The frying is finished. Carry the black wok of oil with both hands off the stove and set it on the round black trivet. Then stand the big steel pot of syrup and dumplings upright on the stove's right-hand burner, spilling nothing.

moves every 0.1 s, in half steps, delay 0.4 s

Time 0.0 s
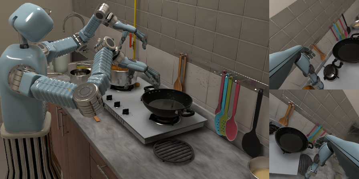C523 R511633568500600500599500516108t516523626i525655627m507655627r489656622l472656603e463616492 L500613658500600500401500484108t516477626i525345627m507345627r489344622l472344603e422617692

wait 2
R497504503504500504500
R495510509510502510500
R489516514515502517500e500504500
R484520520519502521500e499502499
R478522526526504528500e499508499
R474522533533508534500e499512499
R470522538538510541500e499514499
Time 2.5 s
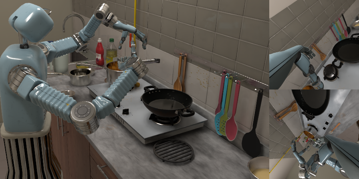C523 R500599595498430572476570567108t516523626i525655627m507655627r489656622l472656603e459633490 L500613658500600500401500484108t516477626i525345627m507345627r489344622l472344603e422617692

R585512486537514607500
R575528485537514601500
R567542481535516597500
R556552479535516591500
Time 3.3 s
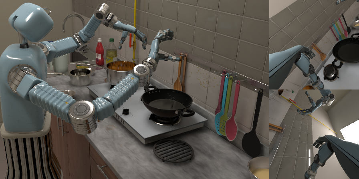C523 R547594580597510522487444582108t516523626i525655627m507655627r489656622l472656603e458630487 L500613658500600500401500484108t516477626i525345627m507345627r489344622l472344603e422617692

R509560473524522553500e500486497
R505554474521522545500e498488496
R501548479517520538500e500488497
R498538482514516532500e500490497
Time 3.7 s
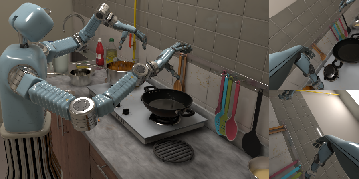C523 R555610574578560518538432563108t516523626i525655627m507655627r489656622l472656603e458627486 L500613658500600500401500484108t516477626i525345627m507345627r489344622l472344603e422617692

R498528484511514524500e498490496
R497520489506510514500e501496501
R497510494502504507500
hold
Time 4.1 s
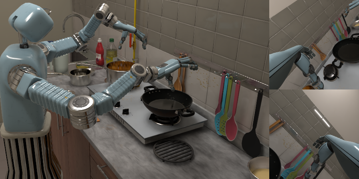C523 R556624568556581519570442543108t516523626i525655627m507655627r489656622l472656603e458625486 L500613658500600500401500484108t516477626i525345627m507345627r489344622l472344603e422617692

R500500500500500500500
hold
hold
L503502494500496500500
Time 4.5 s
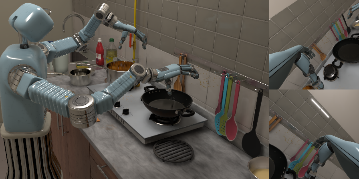C523 R555629566546586520579450534108t516523626i525655627m507655627r489656622l472656603e458624485 L500613658500600500401500484108t516477626i525345627m507345627r489344622l472344603e422617692

L509506484500492500500
L519512468500486500500e522486485
L527518457500480500500e532478478
L535522445500474500500e542466468
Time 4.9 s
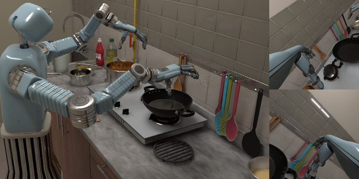C523 R555629566546587520580450534108t516523626i525655627m507655627r489656622l472656603e458624485 L500613658500600500401500484108t516477626i525345627m507345627r489344622l472344603e422617692

L542526438500472500500e548458458
Re499498499 L539522441501472499500e544454456
L530520451501478499500e540470458
L520514467499484499500e530486468
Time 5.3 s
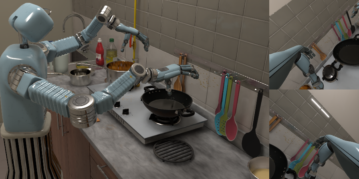C523 R555629566546586520579450534108t516523626i525655627m507655627r489656622l472656603e458624485 L504616652500600500403500474108t516477626i525345627m507345627r489344622l472344603e427615688

L512508481499490499500e515492481
L504504493e507492490
hold
hold
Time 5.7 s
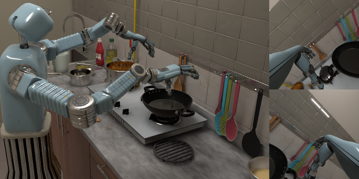C523 R555629566546586520579450534108t516523626i525655627m507655627r489656622l472656603e458624485 L513621640500600501411500455108t516477626i525345627m507345627r489344622l472344603e437606679

hold
hold
R500508500e503522506 L500508500e507522498
R500524500e504550507 L500524500e513548495
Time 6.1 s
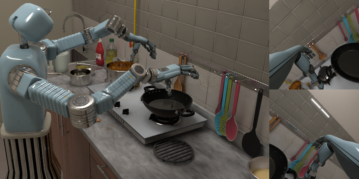C523 R555629566546587520579450534108t516523626i525655627m507655627r489656622l472656603e458624485 L514622637500600500413500451108t516477626i525345627m507345627r489344622l472344603e440605676

R501542499e504570507 L501540501e517566494
R503550500e506580508 L503550500500500503500e517574494
R500556500500500500500e505584510 L501556499e517578494
R499550501e504574507 L499550499e514570494
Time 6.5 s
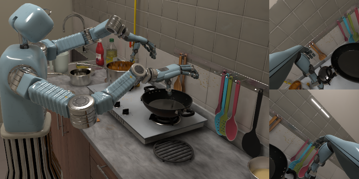C523 R555629566546586520579450534108t516523626i525655627m507655627r489656622l472656603e458625486 L514622637500600500413500451108t516477626i525345627m507345627r489344622l472344603e440606676

R500540500e506560506 L499540501e513560495
R499538499e506558506 L500540500e513558495
R500538500e506558506 L500538500e511554497
R500536500e507556507 L499536499e510544501
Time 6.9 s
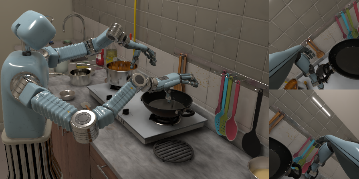C523 R555640566546587520580450534108t516523626i525655627m507655627r489656622l472656603e459642487 L515633637499600500413499451108t516477626i525345627m507345627r489344622l472344603e443622674

R497536500e507558507 L497538500e506538506
R497536500e507562507 L497536500e504532507
R497526500e510556510 L497524500e507526507
Re509540511 L497510500
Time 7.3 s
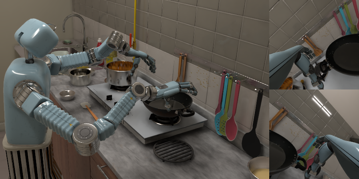C523 R556650566546587520580450534108t516523626i525655627m507655627r489656622l472656603e460656488 L515643637499600500413499451108t516477626i525345627m507345627r489344622l472344603e446635674

L499498499500500497500
hold
L497502500500500500500
hold
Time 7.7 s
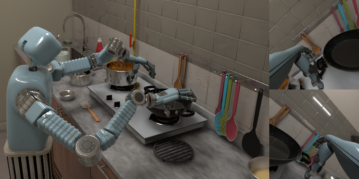C523 R555657566546587520580450534108t516523626i525655627m507655627r489656622l472656603e462669490 L515650637499600500413499451108t516477626i525345627m507345627r489344622l472344603e448642675

Rt500502500i500498500m500498500r500498500l500499501 Lt500498500i500502500m500502500r500502500l500501501
R506504503t500505500i500495500m500495500r500495500l500497502 L507504504t500495500i500505500m500505500r500505500l500503502e496490504
R514508508t500505500i500495500m500495500r500495500 L519508509t500495500i500505500m500505500r500505500e492480509
R529522513t500505500i500495500m500495500r500495500l500497502 L534520519t500495500i500505500m500505500r500505500l500503502e489480512
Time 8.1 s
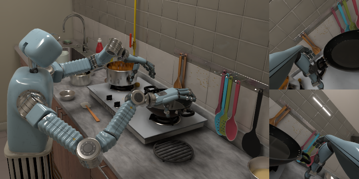C523 R555657566546587520580450534108t516523626i525655627m507655627r489656622l472656603e462670491 L514650637500600500413500451108t516477626i525345627m507345627r489344622l472344603e448643675

R540538519t500504502i500495500m500495500r500495500l500496501 L549536527t500496502i500505500m500505500r500505500l500504501e490490510
R540548519t500504501m500496500r500496500 L544550523t500496501m500504500
R533548515t500504502 L527560515t500496502i500503500
R523542511t500500501 L511556505500500500500t500500501i500501500
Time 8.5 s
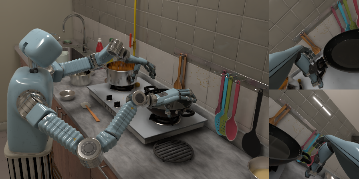C523 R557658567546587520580450534107t516527626i525650627m506651627r489651622l472653605e463671492 L516651638500600500413500451107t516473626i525349627m506349627r489349622l472347605e447641676

R517532508t499500500 L503546503t499500500
R511524505t500501498 L500532500t500500498
R507516504 L499520499
R503506503 L499510499
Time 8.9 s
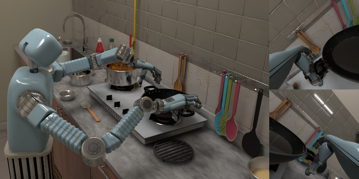C523 R565667570546587520580450534097t516532628i525646627m506646627r489647622l472649606e465674498 L525661643500600500413500451097t516468628i525354627m506354627r489353622l472351606e445643678

R500502500 Lt500499500
hold
hold
Rt500502500i500498500m500497500r500497500l500498500 Lt500497500i500502500m500503500r500502500l500502500
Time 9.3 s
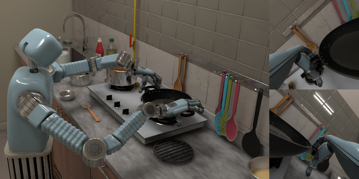C523 R568673572546587520580450534097t516532627i525646627m506646627r489646622l472649606e465677501 L525669643499600500413500451098t516469627i525355627m506354627r489353622l472351606e445647679

Rt500505500i500495500m500495500r500495500l500495500 Lt500495500i500505500m500505500r500505500l500505500
Rt500500499i500495500m500495500r500495500l500495500 Li500505500m500505500r500505500
Rt500498500i500495500m500495500r500495500l500496500 Lt500497500i500505500m500505500r500505500l500504499
Ri500495500m500495500r500495500l500496500 Lt500495500i500505500m500505500r500505500l500504500
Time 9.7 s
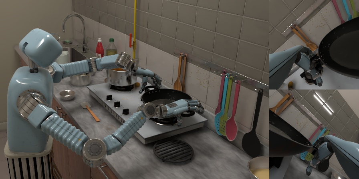C523 R568673572546587520580450534096t516533627i525646627m506646627r489646622l472649606e465677501 L525669643499600500413500451097t516468627i525355627m506354627r489353622l472351606e445647679

Ri500495500m500495500r500495500l500496500 Li500505500m500505500r500505500l500505500
Ri500495500m500495500r500495500l500496499 Lt499500500i500505500m500505500r500505500l500505500
Ri500495500m500495500r500495500l500496499 Lt500503500i500505500m500505500r500505500l500504500
Ri500495500m500495500r500495500l500496500 Li500505500m500505500r500505500l500504500
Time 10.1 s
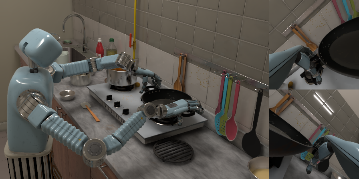C523 R568673572546587520580450534088t516535627i525640627m506640627r489641622l472643607e465677501 L525669643499600500413500451086t516463627i525360627m506360627r489359622l472357606e445647679

Ri500495500m500495500r500495500l500495500 Li500505500m500505500r500505500l500504500
Ri500495500m500495500r500495500l500495500 Li500505500m500505500r500505500l500504500
Ri500495500m500495500r500495500l500495500 Li500499500m500505500r500505500l500504500
Ri500495500m500495500r500495500l500495500 Li500498500m500505500r500505500l500504500
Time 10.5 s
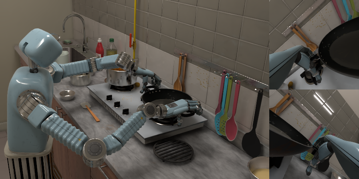C523 R568673572546587520580450534084t516533627i525634627m506634627r489634622l472637606e465677501 L525669643499600500413500451078t516461627i525367627m506366627r489365622l472364606e445647679

Ri500495500m500495500r500495500l500495500 Lm500501500r500505500l500504500
Ri500495500m500495500r500495500l500495500 Lt500495500i500506500m500501500l500504500
Ri500495500m500495500r500495500l500495500 Lt500487502i500511501m500503500
Ri500495500m500495500r500495500l500495500 Lt500480502i499515500m500507500
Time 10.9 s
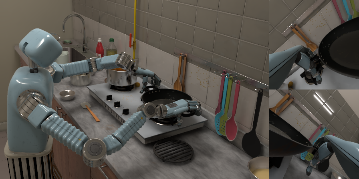C523 R568673572546587520580450534078t516533627i525627627m506627627r489628622l472630606e465677501 L525669643499600500413500451074t516462627i525371627m506373627r489372622l472369607e445647679

Ri500495500m500495500r500495500l500495500 Lm500507499
Ri500495500m500495500r500495500l500495500 Lt500483500i499517499m500509499r500503500l500503500
Ri500501500m500495500r500495500l500495500 Lm500509499
Rm500495500r500495500l500495500
